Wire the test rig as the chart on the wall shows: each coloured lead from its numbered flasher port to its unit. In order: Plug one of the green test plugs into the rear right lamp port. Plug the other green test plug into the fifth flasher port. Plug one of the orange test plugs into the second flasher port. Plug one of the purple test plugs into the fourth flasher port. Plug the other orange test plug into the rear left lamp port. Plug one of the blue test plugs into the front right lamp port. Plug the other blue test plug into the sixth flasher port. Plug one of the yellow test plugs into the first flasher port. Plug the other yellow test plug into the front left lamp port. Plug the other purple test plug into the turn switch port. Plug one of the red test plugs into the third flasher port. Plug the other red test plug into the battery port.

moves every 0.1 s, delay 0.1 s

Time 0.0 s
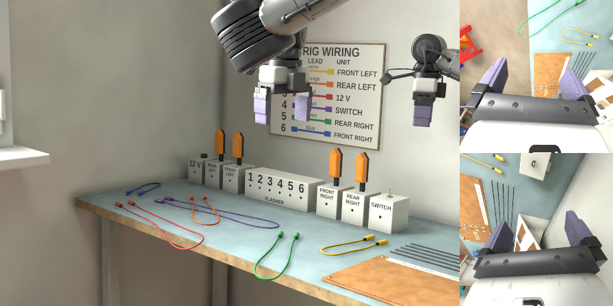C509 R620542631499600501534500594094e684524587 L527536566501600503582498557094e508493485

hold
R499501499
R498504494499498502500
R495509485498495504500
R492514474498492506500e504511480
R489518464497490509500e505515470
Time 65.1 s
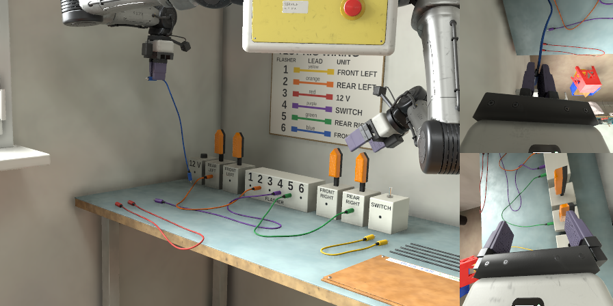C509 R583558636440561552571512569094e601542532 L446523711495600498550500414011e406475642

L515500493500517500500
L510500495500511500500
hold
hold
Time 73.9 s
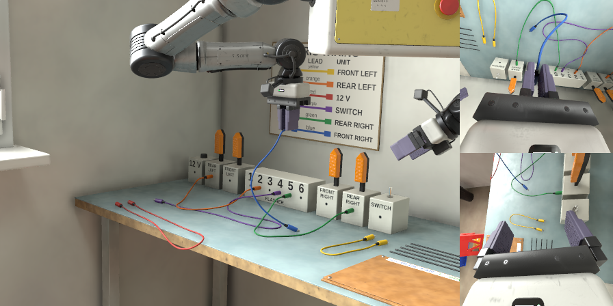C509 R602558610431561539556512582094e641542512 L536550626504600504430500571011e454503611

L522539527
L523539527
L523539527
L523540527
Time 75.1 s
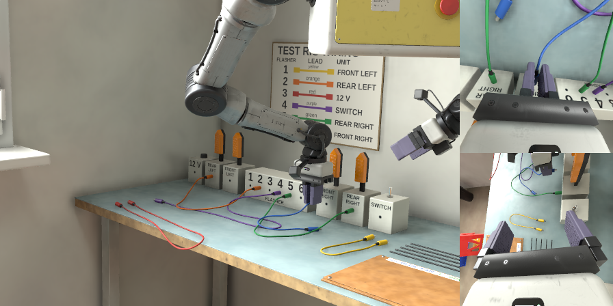C509 R602558610431561539556512582094e641542512 L557601651503600503430500571011e486524619

L500500500
hold
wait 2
L503503503
L506505506
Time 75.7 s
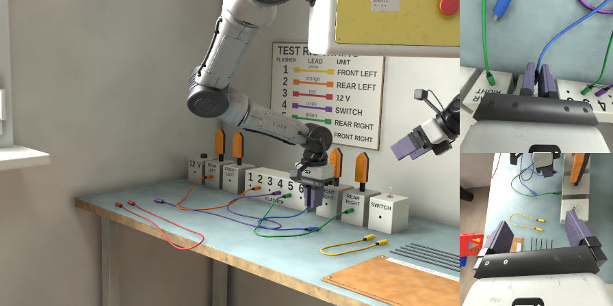C509 R602558610431561539556512582094e641542512 L557602651503600503430500571011e487524619

L507504506
L506501505
L504501505
L504500505
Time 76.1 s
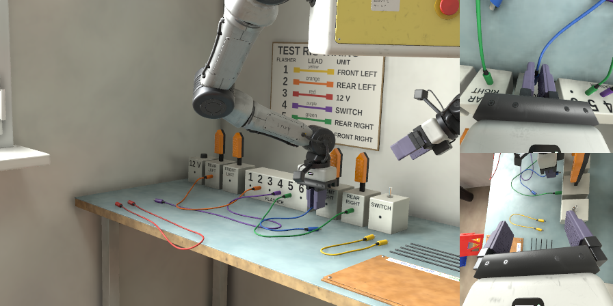C509 R602558610431561539556512582094e641542512 L560603654503600503430500571011e490525620

L505499504
L505499504
L505500505
L507499508
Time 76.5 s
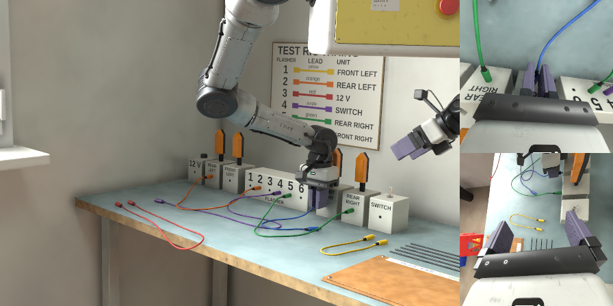C509 R602558610431561539556512582094e641542512 L561603655503600503430500571011e492525621

L509499509501500499500e508502501
L510499510e509502501
L509499510e507501501
L507498508
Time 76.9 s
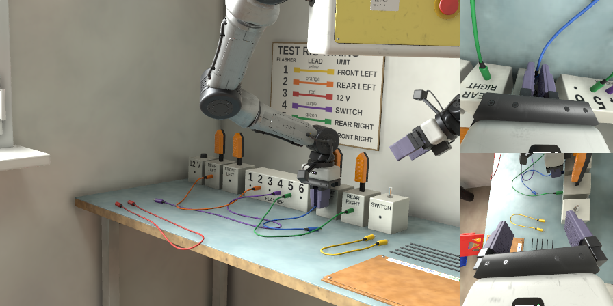C509 R602558610431561539556512582094e641542512 L563604656503600503430500571011e495525621

hold
L507498507
L504498504
L501499501
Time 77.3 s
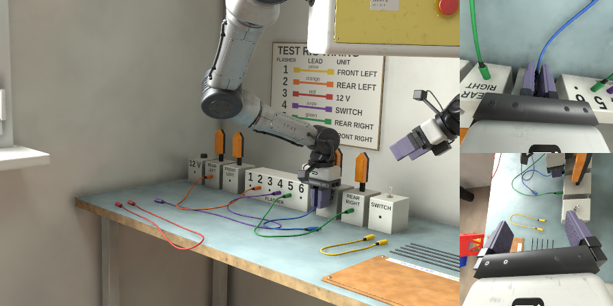C509 R602558609431561539556512582094e641542512 L563604656503600502430500571011e495525621

L499499500
L498499498
hold
hold
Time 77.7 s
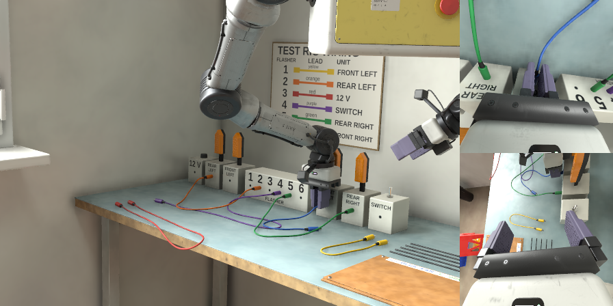C509 R603558610431561539556512582094e641542512 L563604656504600504430500571011e494526620

hold
L497499498500500500516
hold
hold
L498499499
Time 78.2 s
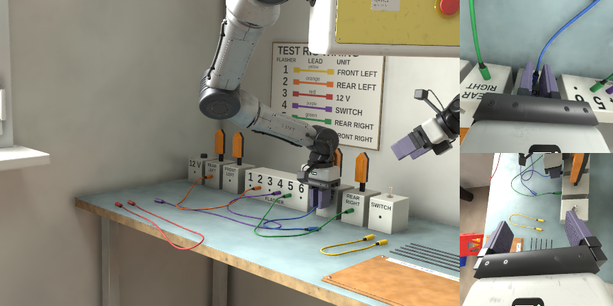C509 R602558610431561539556512582094e641542512 L562603656504600504430500571020e493526620

hold
hold
L496494495
L488483487
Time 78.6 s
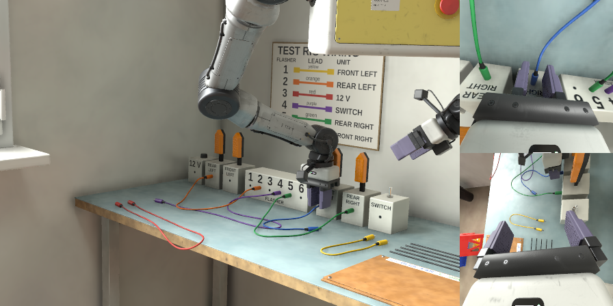C509 R602558610431561539556512582094e641542512 L562603656504600504430500571027e493525620

L481476481499495501500
L478475478496486503500
L482480478493478505500
L487489481491473506500
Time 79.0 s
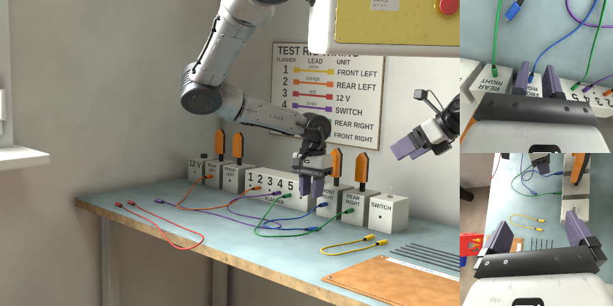C509 R602558610431561539556512582094e641542512 L554593648501600501421500561027e483523618

L492496485490470505500
L495500488489469504500e501510490
L496501489489470503500e501511489
L497500489489471502500
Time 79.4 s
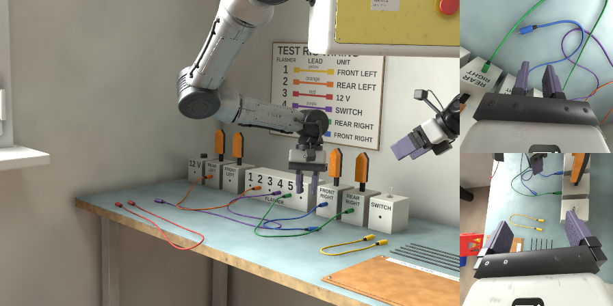C509 R602558610431561539556512582094e641542512 L551592642497599485402501522027e481525615

L497500490489470501500
L497500491489470499500
L498500490489471498500
L499500490489470497500
